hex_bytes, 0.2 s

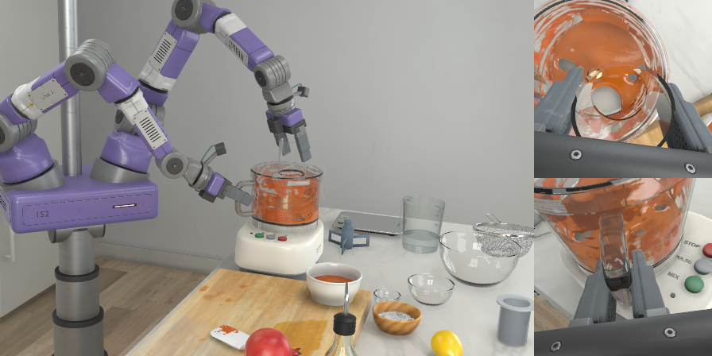R -37 504 1792, 81 47 34, 39 0 -92, 19. L 88 382 1806, 30 93 23, 60 0 -80, 75. Camera 696, 1 24 97, 100 -4 0

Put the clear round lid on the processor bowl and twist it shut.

800800800800800800FFE7C07F17F475F8019894F8
